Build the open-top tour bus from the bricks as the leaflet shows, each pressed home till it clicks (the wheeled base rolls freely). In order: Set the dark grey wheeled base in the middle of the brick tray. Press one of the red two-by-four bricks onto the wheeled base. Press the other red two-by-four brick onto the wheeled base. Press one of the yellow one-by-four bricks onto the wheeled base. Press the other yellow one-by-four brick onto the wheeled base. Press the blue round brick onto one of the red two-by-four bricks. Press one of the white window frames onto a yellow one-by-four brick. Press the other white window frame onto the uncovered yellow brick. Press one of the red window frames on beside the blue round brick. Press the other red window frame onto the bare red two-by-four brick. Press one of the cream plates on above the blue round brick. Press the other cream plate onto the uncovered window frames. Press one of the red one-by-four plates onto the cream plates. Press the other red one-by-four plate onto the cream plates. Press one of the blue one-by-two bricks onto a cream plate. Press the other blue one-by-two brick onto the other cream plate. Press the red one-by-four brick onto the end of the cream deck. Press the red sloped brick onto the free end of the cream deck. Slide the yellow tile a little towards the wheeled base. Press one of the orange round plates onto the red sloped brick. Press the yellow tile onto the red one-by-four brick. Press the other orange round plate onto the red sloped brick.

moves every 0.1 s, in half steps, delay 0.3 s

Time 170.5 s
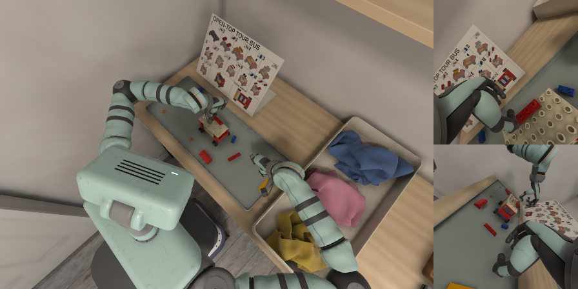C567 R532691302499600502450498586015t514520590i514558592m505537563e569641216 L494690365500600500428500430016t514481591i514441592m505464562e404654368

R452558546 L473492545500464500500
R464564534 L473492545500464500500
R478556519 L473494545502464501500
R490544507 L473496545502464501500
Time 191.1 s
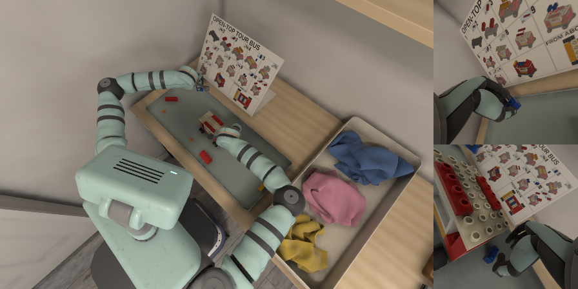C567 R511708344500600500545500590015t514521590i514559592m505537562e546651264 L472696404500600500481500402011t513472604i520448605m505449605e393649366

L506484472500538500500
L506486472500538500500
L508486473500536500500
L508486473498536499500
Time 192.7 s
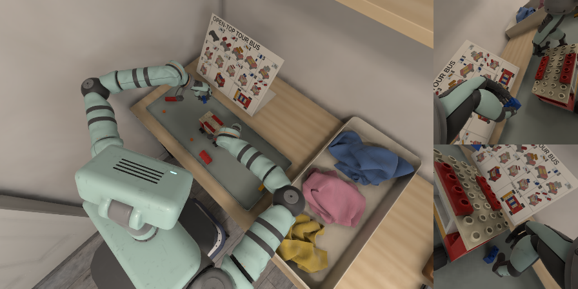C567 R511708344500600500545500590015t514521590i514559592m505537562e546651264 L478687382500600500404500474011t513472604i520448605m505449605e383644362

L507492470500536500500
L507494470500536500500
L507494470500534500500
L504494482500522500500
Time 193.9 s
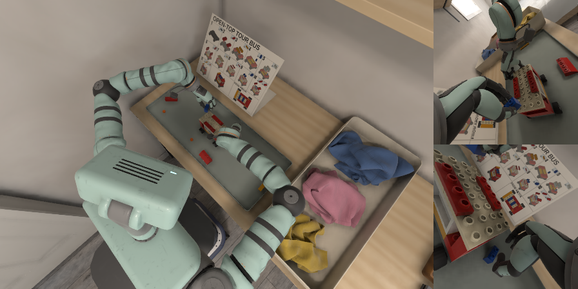C567 R511708344500600500545500590015t514521590i514559592m505537562e546651264 L482685368500600500407500538011t513472604i520448605m505449605e390650364

L507502470500538500500
L505506474500532500500
L506510477500526500500
L505506485500516500500
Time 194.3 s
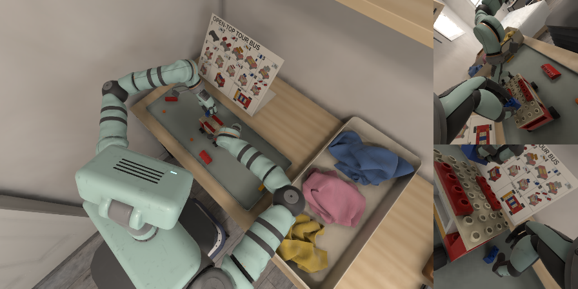C567 R511708344500600500545500590015t514521590i514559592m505537562e546651264 L484685362500600500422500562011t513472604i520448605m505449605e396653366

hold
hold
hold
Rt500499501i500501501m500500501
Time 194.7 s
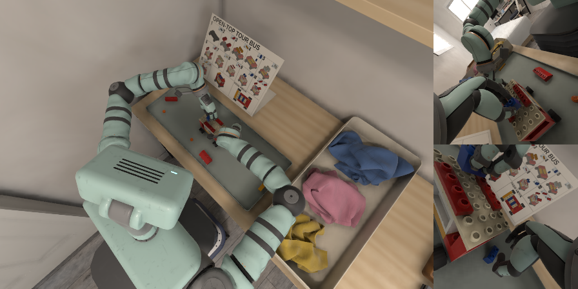C567 R511708344500600500545500590015t514521590i514559592m505537562e546651264 L485687358500600500433500574011t513472604i520448605m505449605e400656367

Rt500495507i500507508m499501510
Rt500484513i501519513m499512529
Rt501475512i504525510m499531539
Rt501474506i506521504m501548531
Rt498484501i502511500m501537515
Rt498493499i503504499m501524502
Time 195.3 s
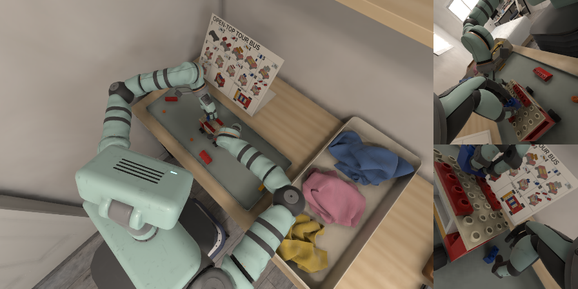C567 R511708344500600500545500590020t514518595i514563598m505536568e546651264 L485687358500600500433500574011t513472604i520448605m505449605e401656367

Rm501511499
hold
Rt500501500i501499500m500498500
Rt500506501i500494500m500491500 L498502499492502507500
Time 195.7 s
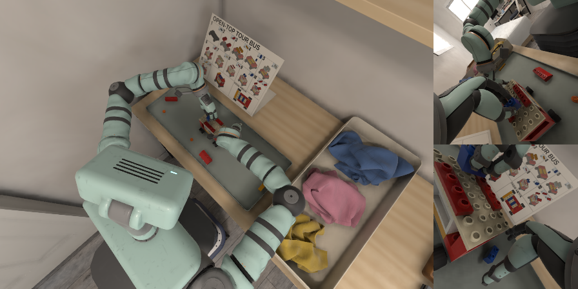C567 R511708344500600500545500590081t513491604i518589604m505583606e546651264 L485687358500600500433500574011t513472604i520448605m505449605e401656367

Rt500512501i500491500m500487500 L499508502480506515500
Rt500515501i500492499m500488500 L502508501483506512500
Rt499512500i500492499m500488500 L501506498
Rt499511500i500490500m500495500 L499502497
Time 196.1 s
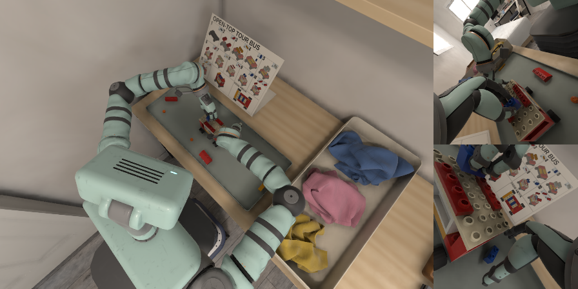C567 R511708344500600500545500590079t513492604i520583606m506585605e546651264 L484688358497600497433500574011t513472604i520448605m505449605e402656367

Rt500505500i500495500m500495500 L501498498
Rt500504500i500495500m500496500 L501498498504500495500
Ri500499500m500498500 L497500497509500491500
Rt500499500m500499500 L496502494511500490500
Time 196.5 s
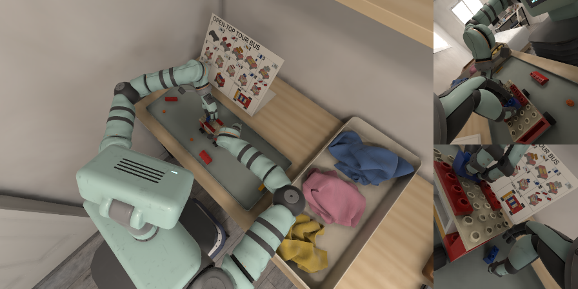C567 R512708344500600500545500590051t512507605i520571605m506570605e546651264 L484690359492599490435503576011t513472604i520448605m505449605e405657367

Rt500501500i500499500m500499500 L496502494510500489500
Rt500506499i500496499m500496499 L498502495506500492500
Rt500501500i501500500m500499500
Rt500501500i501500500
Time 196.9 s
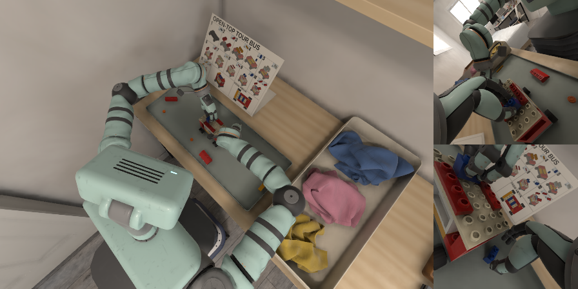C567 R511708344500600500545500590045t513511605i520568606m505568605e546651264 L484691359497600495435502576011t513472604i520448605m505449605e402658367

Rt500499500i500501500
hold
R499506497 L499502497
R499522497 L499506497
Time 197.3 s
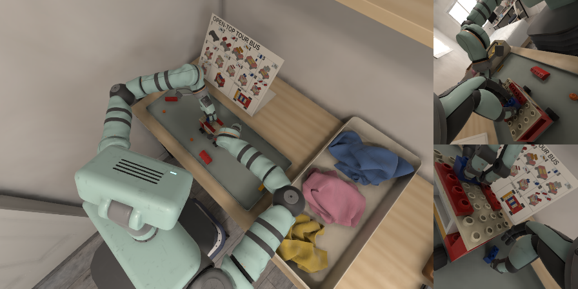C567 R511708344500600500545500590041t513513604i520566605m505566605e546651264 L484691358501600498435502576011t513472604i520448605m505449605e400658367

R499528497 L499508497t502486495
R499524497 L499508497
R499514497 L499508497
hold
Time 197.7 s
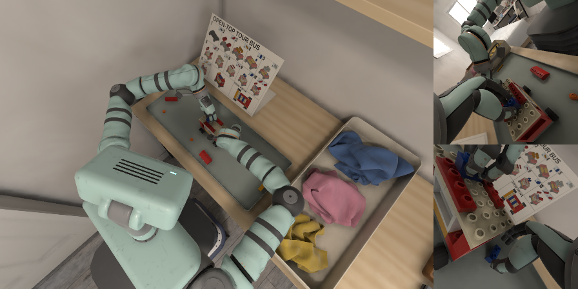C567 R511711344500600500545500590041t513513604i520566605m505566605e545653264 L484691358501600498435502576011t513472604i520448605m505449605e400659366

hold
hold
hold
hold
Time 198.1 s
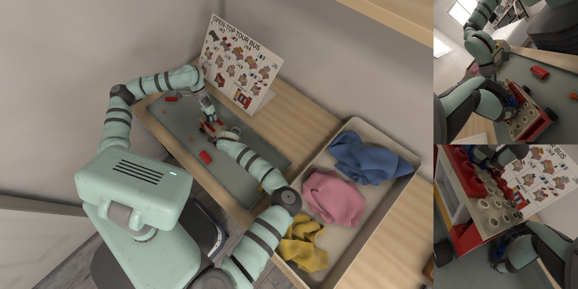C567 R511715344500600500545500590041t513513604i520566605m505566605e545655264 L484692358501600498435502576010t513472604i520448605m505449605e400659366

R502496501
hold
hold
Rt500501500 Lt501487496m500506498
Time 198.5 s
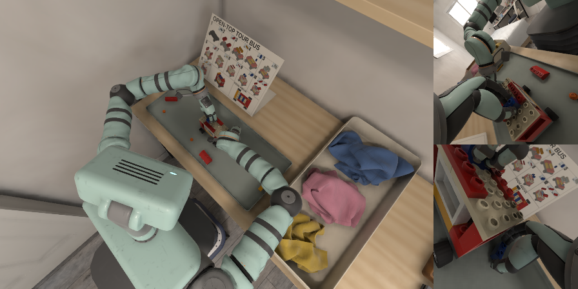C567 R511715344500600500545500590041t513513604i520566605m505566605e545655264 L484692358501600498435503576010t513472604i520448605m505449605e400659366

R499498497501502498500t500505500i500495500m500495500 L499504497t501494498i500503499m500503499
R499500497 L499500497t500501500i500499500m499500500
R499498497500500500500t500505500i500495500m500495500 L498498499m500499500
Rt500504500i500496500m500495500 Lt500501500i500498500m500498500
Rt500504500i500496500m500495500 L499496497t500502500i500498500m500498500
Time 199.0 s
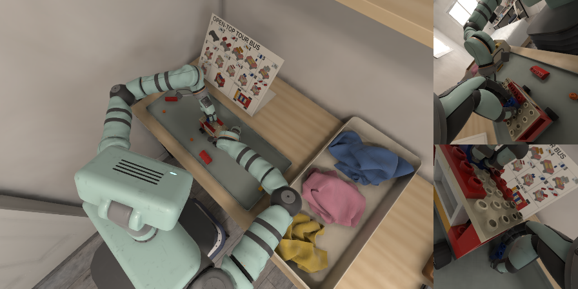C567 R511715344500600500545500589039t513514604i520565605m505565605e545655264 L484692358501600498435502576011t513472604i520448605m506449605e400659366

Rt500499500i500496500m500495500 L500494496t500503500i500496500m500497500
Rt500502500i500499500m500499500 Lt500505500i500495500m500495500
Rt501508499i500498500m500498499 L499494497i500497500
R501494498t501515497i499497499m500496498 L499490497t500503500
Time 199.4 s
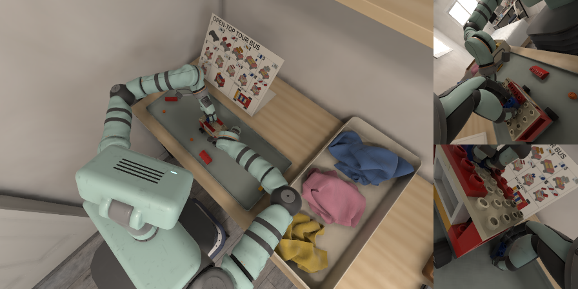C567 R511715344500600500545500589030t513518604i520560605m505560605e545655264 L484692359501600498435502576015t513474604i520446605m505447605e400659366

R501486498t501515497i499495499m500494498 L499482497500498500500
R499472497500504500500t501515496i499493498m499492497 L496470500500494500500
R497460497500508500500t501514497 L491464505500488500500
R497442497500510500500 L482472511498476499500
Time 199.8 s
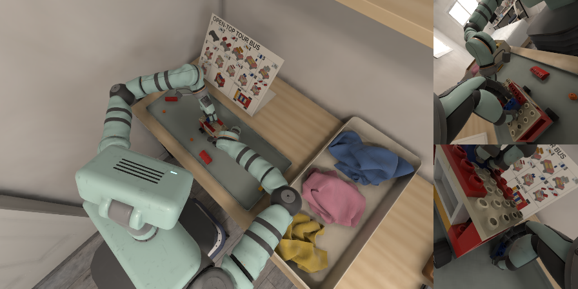C567 R511715344500600500545500589028t513519605i520559605m506559605e545655264 L484691359501600498435502576024t513479604i520442605m505442605e400658367

R495424497500512500500m500492498 L473482521499466497500
R491408500500512500500 L467490524499464497500
R486396502500514500500 L467494524499464497500
R480392506500514500500 L469498523499464497500
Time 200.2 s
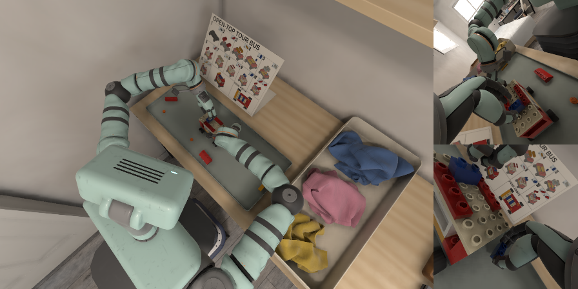C567 R511706344500600500550500587027t513519605i520559605m505559605e544650265 L482685360501600497428503569025t513479604i520442605m505442605e396654366

R472396507500512500500 L469498523499464497500
R459402512500512500500 L467500524499464497500
R446416517500512500500 L467500524499464497500
R434464523501514498500 L467500524499464497500
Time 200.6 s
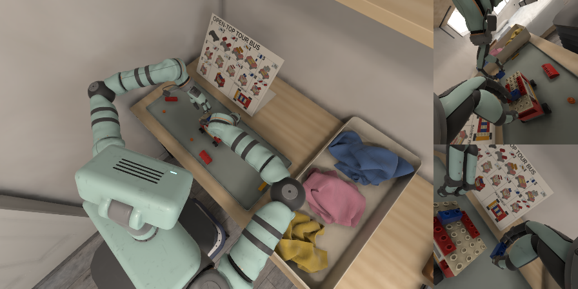C567 R508685346500600500558500581027t513519605i520559605m505558605e541636267 L475684366504600497412505546025t513479604i520442605m505442605e384649362

R433516522501514498500 L468502522501464498500
R453548516500512500500 L469502523501462498500
R480558506502512501500 L469502523501464498500
R494550499502510501500 L470504521499464497500
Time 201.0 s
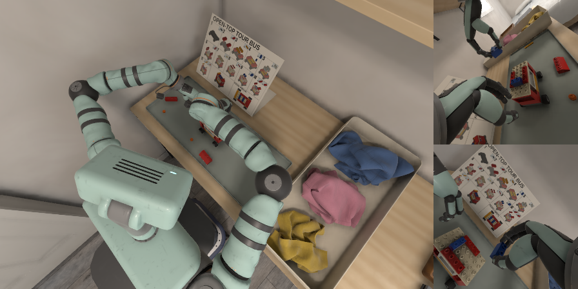C567 R499669349500600500565500576027t513519605i520559605m505558605e528625273 L469685372507600498403507524025t513479604i520442605m505442605e374641357

R499536497502508501500 L468504521502464496500
R497518497 L468504522502464496500
R500504496500502500500t500514497 L467504524501464498500e498466479
L468506522501462498500
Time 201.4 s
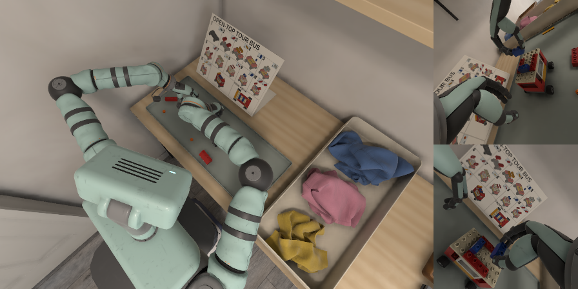C567 R490681353500600500572500569027t513519605i520559605m505558605e520630277 L461686378509600500401509492025t513479604i520442605m505442605e369628350

L468506522501462498500
L468506522503464499500
L468508522503464499500e537448486
L472508518501466498500e515480496
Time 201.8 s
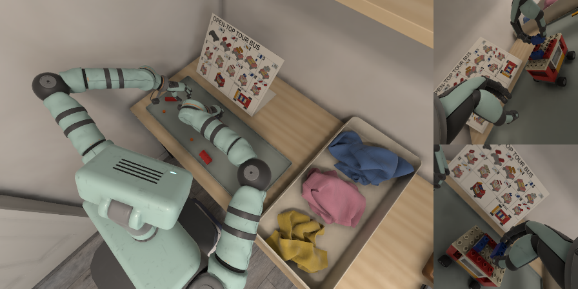C567 R490684353500600500574500567027t513519605i520559605m505558605e520632278 L455688383511599503406511468025t513479604i520442605m505442605e369617344

L473508516501466498500
L472510522503464497500
L472512522503464497500
R499496497 L473514521503464497500
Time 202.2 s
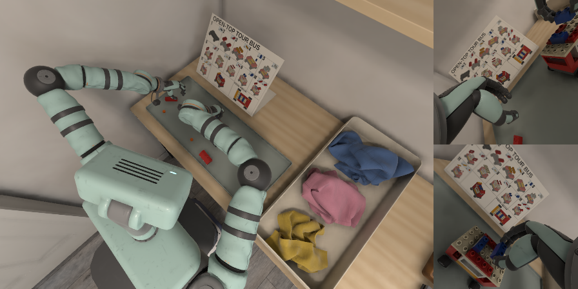C567 R490684352500600500574500567027t513519605i520559605m505558605e520632278 L448691389510599507420512441025t513479604i520442605m505442605e374608340

L473514521504462500500
L474514519504462500500
L474518519503462499500
L474522519503462499500
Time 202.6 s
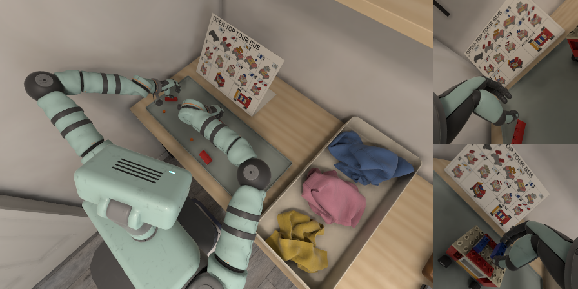C567 R490684353500600500574500567027t513519605i520559605m505558605e520632278 L442694394510599511436515424025t513479604i520442605m505442605e368614342

L475524517503464499500
L481526513503464499500
L484528510504464502500
L488528508504466502500
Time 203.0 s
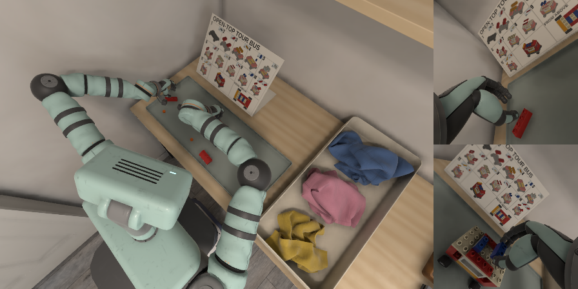C567 R490684353500600500574500567027t513519605i520559605m505558605e520632278 L436698400507599515461517410025t513479604i520442605m505442605e367619344

L492526503503472499500
L496514498502482501500
L499502497
hold
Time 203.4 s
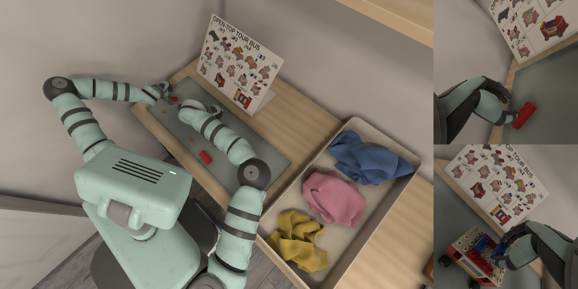C567 R490684353500600500574500567027t513519605i520559605m505558605e520632278 L432706403502598519489519402025t513479604i520442605m505442605e368628349

hold
hold
hold
R500498496
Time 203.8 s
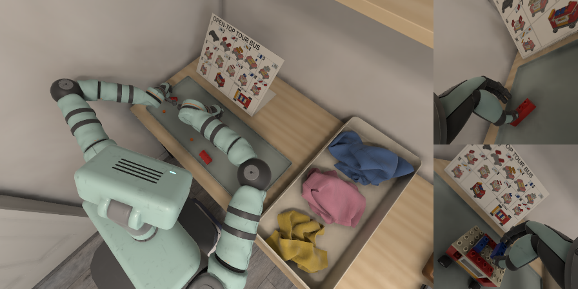C567 R490684353500600500574500567027t513519605i520559605m505558605e520632278 L431708404500598520497520402025t513479604i520442605m505442605e368633351

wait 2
R500500500490498508500
R501504503482498516500
R501516503486498511500
R502522501
R502516496
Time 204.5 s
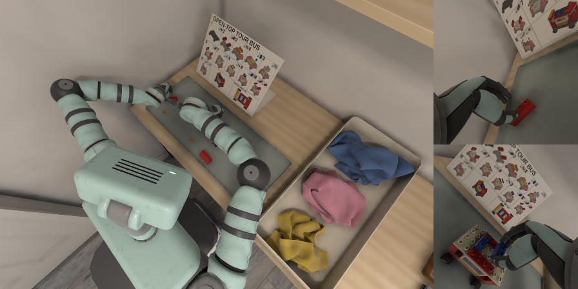C567 R490684353498600497574504568027t513519605i520559605m505558605e519632278 L431708404500598520497520402025t513479604i520442605m505442605e368633351

R500506496
R501500498
R501500498501500498500
R500500496505500494500
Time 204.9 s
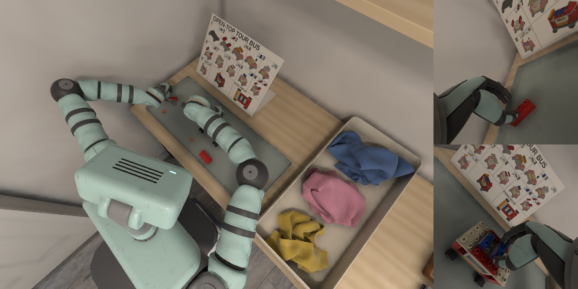C567 R490689353493599490573512568027t512519605i520559605m505558605e519636279 L431708404500598520497520402025t513479604i520442605m505442605e368632351

R498500495509500491500
R496502494511500490500
R495502491511500490500
R498500495
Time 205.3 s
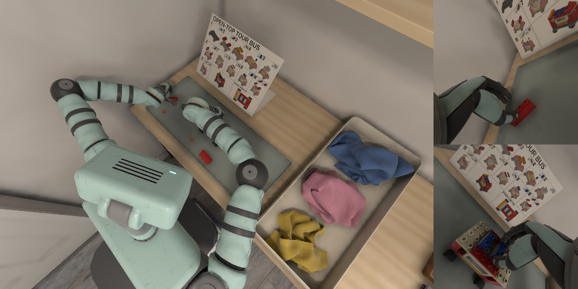C567 R490690353496600493573508568027t512519605i520559605m505558605e519636279 L431708404500598520497520402025t513479604i520442605m505442605e368633351

hold
R500500496500500500500
hold
hold
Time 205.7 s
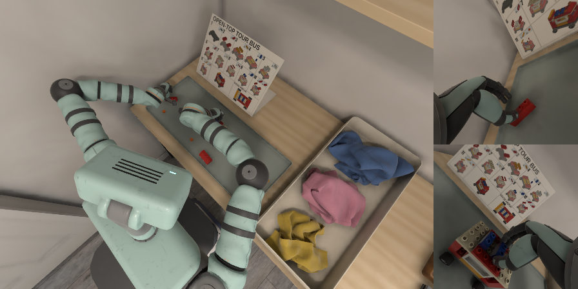C567 R490690353501600499573500568027t512519605i520559605m505558605e519635279 L431708404500598520497520402025t513479604i520442605m505442605e368633351

R499498497
Ri500494499
Rt500507499i500497500m500497499
R500500496t500499500i499500500m500500501
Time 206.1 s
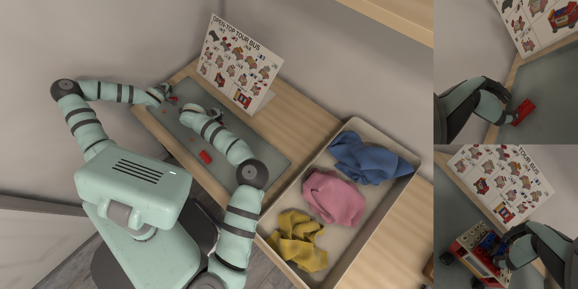C567 R490690353501600499573500568027t512519605i520559605m505558605e519635279 L431708404500598520497520402025t513479604i520442605m505442605e368633351

Ri500501500m500501500
Rt500498500i500502500m500501500
R499498497t500498500i500502500m500502500
R499496497t500496500i500503500m500503500
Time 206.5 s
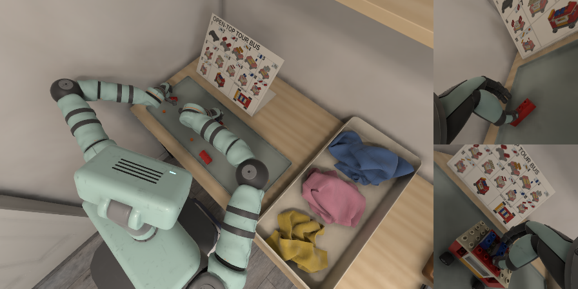C567 R490691353501600499573500568029t512518605i519560605m505560606e519635279 L431708404500598520497520402025t513479604i520442605m505442605e368633351

R499494497t500495500i500503500m500504500
Ri500501500
R502490496t500498500i500501500
R502486496t501500500
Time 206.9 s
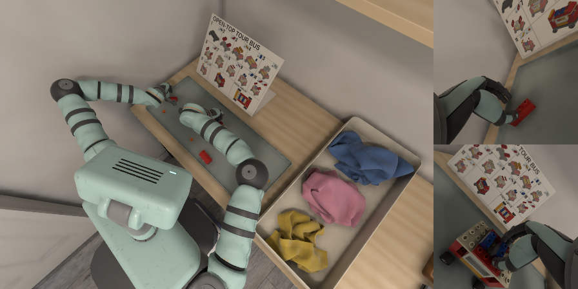C567 R490691353501600498573500568034t512515605i520563605m505562606e519635279 L431708404500598520497520402025t513479604i520442605m505442605e368633351

R496482494
R492480490t500501500
R489482486502502501500t500501500
R486486483i500501500
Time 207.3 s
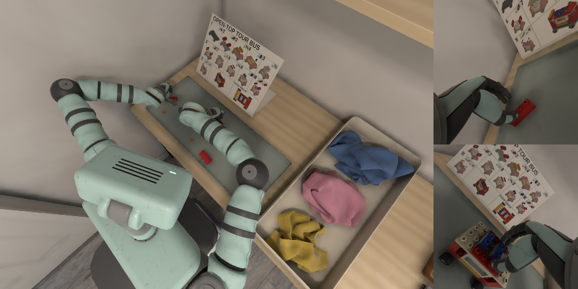C567 R490689353501600498573500568039t513513605i520564605m505565606e519635279 L431708404500598520497520402025t513479604i520442605m505442605e368632351

R485492480502500501500
R485496480502500501500
R488496483
hold
